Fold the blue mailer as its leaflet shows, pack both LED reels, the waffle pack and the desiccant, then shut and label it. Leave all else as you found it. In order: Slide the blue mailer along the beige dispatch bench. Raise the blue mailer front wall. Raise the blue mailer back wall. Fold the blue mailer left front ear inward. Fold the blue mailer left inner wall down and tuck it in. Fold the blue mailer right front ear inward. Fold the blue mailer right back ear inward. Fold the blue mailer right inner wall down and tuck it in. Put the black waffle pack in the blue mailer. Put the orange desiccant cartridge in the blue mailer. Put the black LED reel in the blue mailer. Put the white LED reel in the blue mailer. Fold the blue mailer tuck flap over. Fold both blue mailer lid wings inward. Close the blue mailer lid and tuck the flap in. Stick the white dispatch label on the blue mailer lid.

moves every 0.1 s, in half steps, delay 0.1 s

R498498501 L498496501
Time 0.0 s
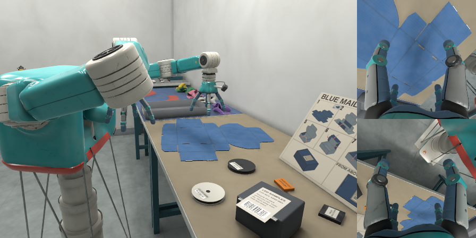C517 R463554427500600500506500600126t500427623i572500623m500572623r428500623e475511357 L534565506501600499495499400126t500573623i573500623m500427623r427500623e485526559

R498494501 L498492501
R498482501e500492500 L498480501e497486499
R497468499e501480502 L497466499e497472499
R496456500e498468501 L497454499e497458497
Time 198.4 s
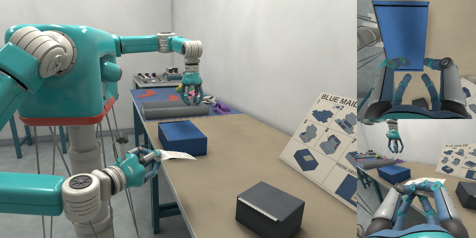C517 R487568398559499580557571458000t500494622i510500619m500504621r492500618e384559354 L515554494502600500549499587043t500529623i527500623m500472623r473500622e485494560

R512500629500504500500t498513491i494508496m495479484
R513500628499506498500t498513491i494509496m495479484
R514502630t498513491i494509497m495479485
R513502628500504500500t498513491i494509497m495479484
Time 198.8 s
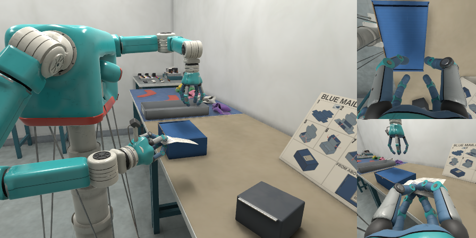C517 R490568426562499578556570456000t500494622i510500619m500504621r492500618e390566360 L515554494502600500549499587046t500530623i530500623m500470623r471500623e485494560

R511500610t498513491i494509497m495479484
R506498592500504500500t498513491i494509497m495479484
R506500586t498511493i497509499m495482487r510500494
R508500602498504501500t499509495i500507501m495486491r506500497
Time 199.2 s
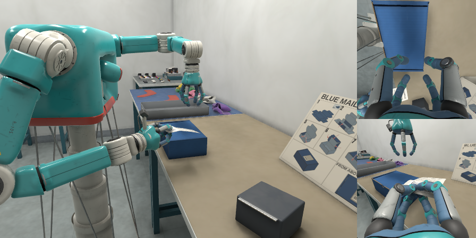C517 R492569448564498577555570455000t500494622i510500619m500504621r492500618e399573368 L515554494502600501549499587046t500530623i530500623m500470623r471500623e485494560

R512502618498504501500t499509495i500507501m495486491
R513502626498504501500t499509495i500507500m495486491
R513502626499504498500t499509494i499507499m496482487
R510500608499504498500t499509494i499507499m496482487
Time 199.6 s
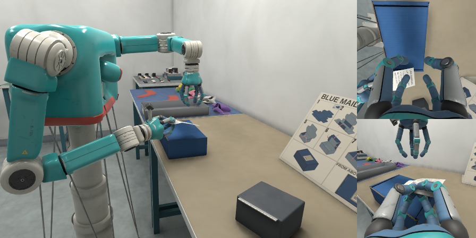C517 R495570470566499575554570454000t500494622i511500620m500505622r492500619e397579394 L515554494502600500549499587046t500530623i530500623m500470623r471500623e485494560

R506498577t499511493i496507498m495480485r509500495
R503498540t499510494i498507499m495482487r507500496e507496534
R501498513t499509494i499507499m495482487e505500507
Rt499509494i499507499m495483488e501500497
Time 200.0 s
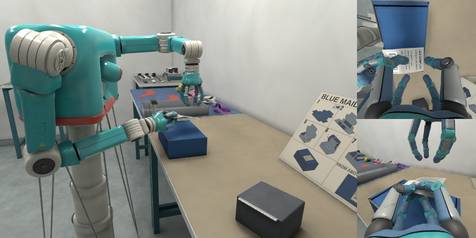C517 R496570488568498574554570452000t500494622i511500620m500504621r492500619e399578411 L515554494502600500549499587046t500530623i530500623m500470623r471500623e485493560

Rt499509495i499507500m495483488
Rt499509495i499507500m495483488
Rt499509495i499507500m495483488e511506483
Rt499509494i499507499m495483487e520510469
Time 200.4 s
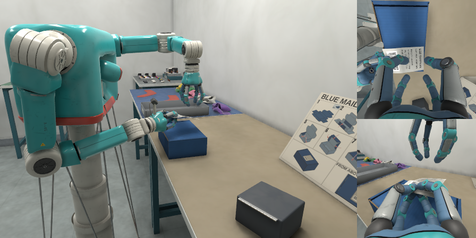C517 R496570488568498574553570453000t500494622i511500620m500504621r492500619e400578410 L515554494502600500549499587046t500530623i530500623m500470623r471500623e485494560

Rt499509494i498507499m495483487e525510465
Rt499509494i499507499m495483487e526508466
Rt499509494i499507499m495483488e524506469
R497498499t499509495i499507500m495483489e521506472
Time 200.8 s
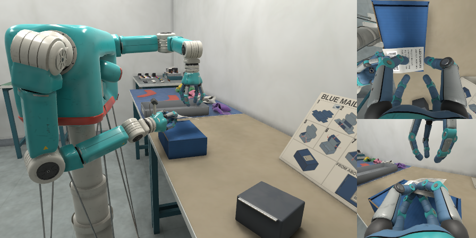C517 R496570488568498574553570452000t500494622i511500620m500504621r492500619e405580403 L515554494502600500549499587046t500530623i530500623m500470623r471500623e485493560

Rt499509495i499507500m495483489e520504475
Rt499509495i499507500m495483489e520504479
R494496507500502500500t499509494i498507499m495483488e508502493 L497500499
R486498514501506502500t499509494i498507499m495483488 L496508500
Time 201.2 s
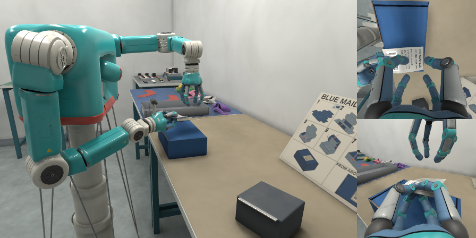C517 R496570488568498574554570452000t500494622i511500620m500504621r492500619e408581399 L515554494502600500549499587046t500530623i530500623m500470623r471500623e485494560

R482506515t499509494i498507499m495483488 L494518500
R488520509499502503500t499509494i498507499m495483488 L494526500
R498526501497500510500t499509494i498507499m495483488 L495528498
R502526499496500517500t499509494i498507499m495483488 L493530498500502500500
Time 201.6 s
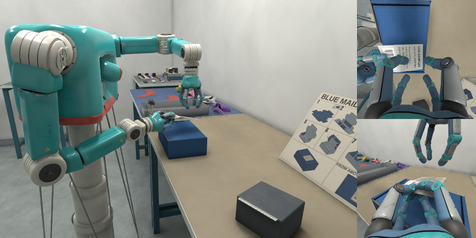C517 R494572490570499572551570451000t500494622i511500620m500504621r492500619e405580402 L514558494502600500549499587046t500530623i530500623m500470623r471500623e485496560

R500518500494500524500t499509494i498507499m495484488 L492530501
R498512501493500526500t499509495i498507500m495484489 L492528501
R498506501492500524500t499509495i498507500m495484489 L494528500
R500506500492500524500t499509495i498507500m495484489 L494530500
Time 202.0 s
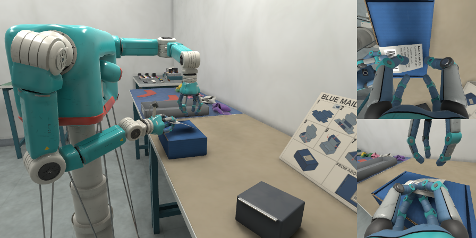C517 R494577490568515572538576448000t500494622i511500620m500504621r492500619e403580406 L513566494502600500550499587046t500530623i530500623m500470623r471500623e485501560

R500504500492500524500t499509494i498507499m495483488e507498517 L494526500
R500504500495500526500t499509495i498507499m495483489 L496518500
R500502500496500523500t499509495i498507499m495484489 L497510499499500498500
R500502500496500517500t499509495i498507499m495484489e508500514
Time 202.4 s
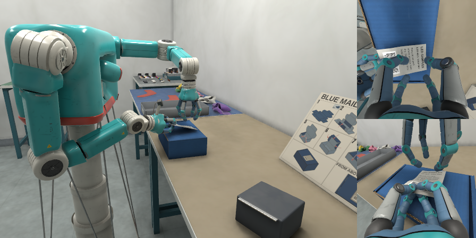C517 R494579490565529571525579444000t500494622i511500620m500504621r492500619e404579409 L512571494501600500550499586046t500530623i530500623m500470623r471500623e485503560

R498500501495500510500t499509494i498507499m495483488
Rt499509494i498507499m495483488
R499496498t499509494i498507499m495483488
Rt499509495i498507499m495484489
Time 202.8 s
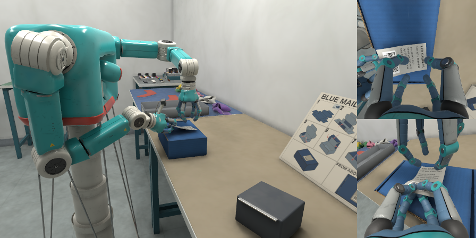C517 R494580490562537570518579442000t500494622i511500620m500504621r492500619e405579412 L512572494502600500550499586046t500530623i530500623m500470623r471500623e485503560

Rt499509495i498507499m495484489
Rt499509495i498507499m495484489
Rt499509494i498507498m495483488
Rt499509494i498507498m495483488
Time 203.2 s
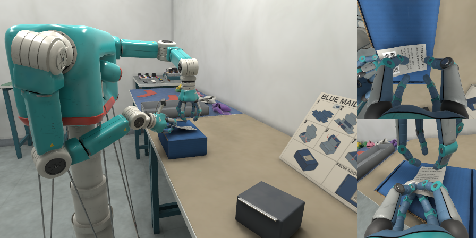C517 R494580490562537570518579442000t500494622i511500620m500504621r492500619e405579412 L512572494502600500550499586046t500530623i530500623m500470623r471500623e485503560

Rt499509494i498507499m495484488
Rt499509495i498507500m495484489
R498496501t499509495i498507500m495484489
Rt499509495i498507499m495484489
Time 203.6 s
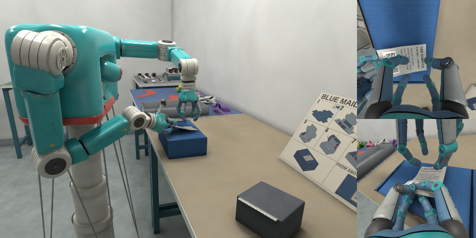C517 R494580490562537570518579442000t500494622i511500620m500504621r492500619e405579412 L512572494502600500550499586046t500530623i530500623m500470623r471500623e485503560

Rt499509495i498507499m495484489
R498498501t499509495i498507499m495484489e515506479
Rt499509494i498507499m495484489e532510462
Rt499509494i498507499m495484489e541510456
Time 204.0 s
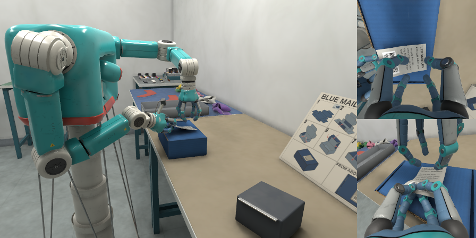C517 R494580490562537570518579442000t500494622i511500620m500504621r492500619e408580408 L512571494502600500550499586046t500530623i530500623m500470623r471500623e485503560

Rt499509494i498507499m495484489e540508459
R496498501500506500500t499509495i498507499m495484489e514502486 L497504499
R497498503500512500500t499509495i498507499m495484489 L497510499
R496498506500514500500t499509495i498507499m495484489 L496518500
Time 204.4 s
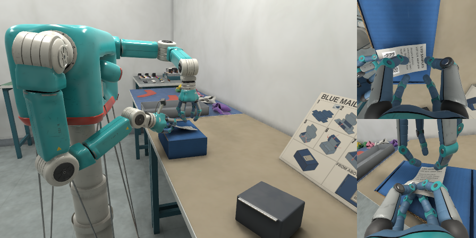C517 R494580490564537568517579442000t500494622i511500620m500504621r492500619e411581405 L512572494502600500550499586046t500530623i530500623m500470623r471500623e485504560

R496498506500512500500t499509494i498507499m495484489 L496522500501500502500
R497498503500508500500t499509494i498507499m495484489 L496524500
Rt499509494i498507499m495484489 L497524499
Rt499509495i498507499m495484489 L497526499
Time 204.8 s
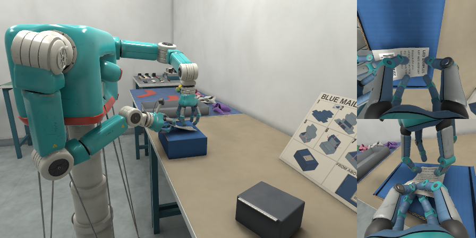C517 R493580491569537563512579440000t500494622i511500620m500504621r492500619e406580410 L511578494501600501550499586046t500530623i530500623m500470623r471500623e485507559

Rt499509495i498507499m495484489 L497526499e500508496
Rt499509495i498507499m495484489 L498520501e500506496
Rt499511493i496507498m495484490r509500495 L499514503
Rt499513491i494508496m495482487r511500493 L499514503
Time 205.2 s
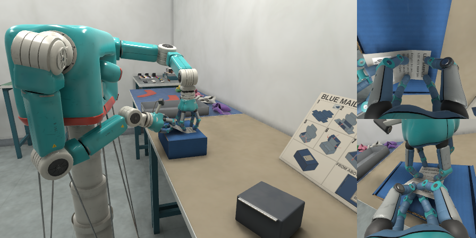C517 R493580491569537563512579440000t500493622i510500620m500505622r492500619e406580410 L511582493501600500550499586045t500530623i529500623m500472623r471500623e485509558

Rt498514490i492508495m495480485r513500492 Lm500498501
Rt498514491i493508496m495479485
Rt498514491i494508497m495479485r512500492 Li502500501m500497501
Rt498514491i495508498m494479485 Li503500502m500496502
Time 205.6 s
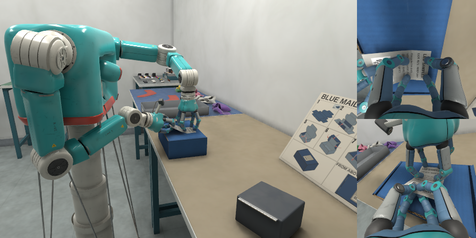C517 R493580491569537563512579440000t500494622i509500619m500505622r493500619e406580410 L511582493501600500550500586044t500530623i528500622m500472622r471500623e485509558

Rt498514491i495509498m494479485 L497512503
Rt498514491i495509498m494479485 L497514503
Rt498514491i495509497m494479484 Li504500502m500495502
Rt498514491i496509497m494479484 Li505500503m500495503
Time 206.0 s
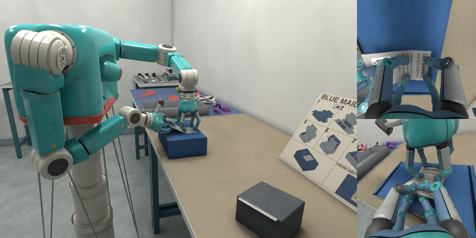C517 R493580491569537563512579440000t500494622i509500619m500505622r493500619e406580410 L511582493501600500550500587045t500530623i528500622m500472622r471500623e485509558

Rt498514491i496510497m494479484
Rt498514491i496510498m494479484 Lm500494503
Rt498514491i496510498m494479484 Li506500503m500494503
R502490499t498514491i497510498m494479484 L497516503m500493503
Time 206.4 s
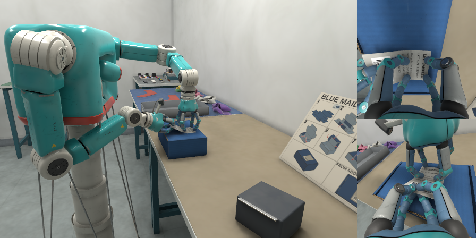C517 R493580491569537563512579440000t500494622i509500619m500505622r493500619e406580410 L511582493501600500550500587044t500530623i528500623m500472622r471500623e485509558

R502486499t498512492i497508498m496481486r510500493 Li507500503
R500486500t499505497i499503499m498491495r504500497 Lm500492503
Rt500499500i501500500m500500499r499500500 Li508500503
Rt500498500i502500500m500501500r498500500 L494518502i509500503
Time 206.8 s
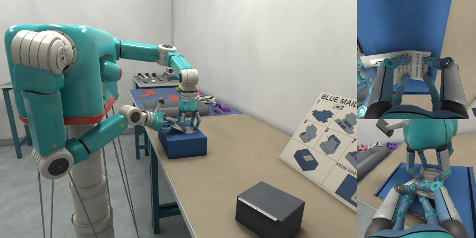C517 R493579491569537563512579440000t500494622i509500619m500507622r493500618e407580410 L512582493501600500550500587045t500530623i527500623m500471623r471500623e485509558

Rt500497499i503500500m500502499r497500500 L494516502m500492503
Rt500499499i502500500r499500500 Li510500503
Rm500497498 L495514504m500492503
Ri499500500m500494497r500500501 L494516502
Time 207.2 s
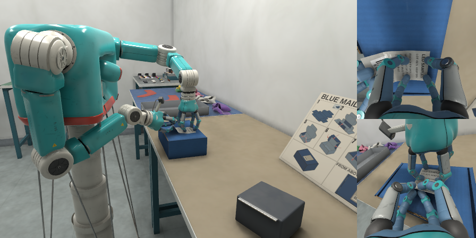C517 R493578491569537563512579440012t500489623i513500620m500515624r491500618e406580410 L511583493501600500550500587046t500530623i530500624m500470624r471500623e485509558

Rt500501499i499500499r499500501 Li508500502
R492492497m500492496 Lm500492502
R483488494m500491495r501500500
R469486491m500490494
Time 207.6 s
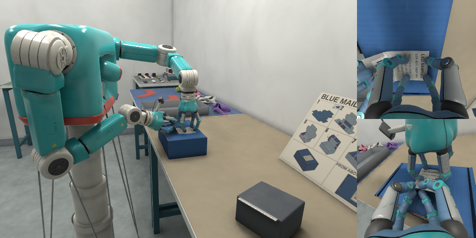C517 R492578491569537563512579440013t500489622i513500619m500516625r491500619e405579410 L511583493501600500550500587046t500530623i530500624m500471624r471500623e485509558

R457488489i498500500m500488493r502500500
R454494488t500496501i499500502m500503500r498500502 Li507500501
R457494489t500495501i501500503m500507502r496500503e459494484 L497516503i506500501m500493501
R464496490i503500503m500508503r495500503e468494484 Lr499500501
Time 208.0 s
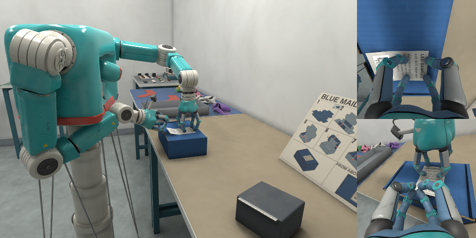C517 R484576489569536563512579440007t500488622i512500620m500509620r490500620e396578408 L511583493501600500550500587047t500530623i531500624m500470624r471500623e485510558

R474496493i503500502r495500502e474494489
R486498497e485496495
Rt500499500r497500501e495498498 L497516503i505500501
Ri501500501
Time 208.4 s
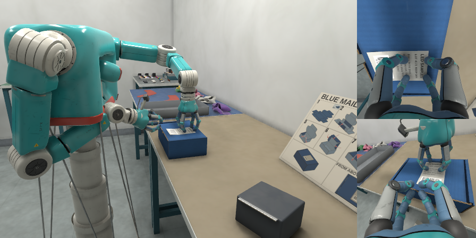C517 R479575487569536563512579440017t500485623i515500622m500515623r485500622e392577406 L511583493502600500550499587047t500530623i531500623m500469623r471500623e485510558

Lt500500501
Li504500502m500494502
hold
hold
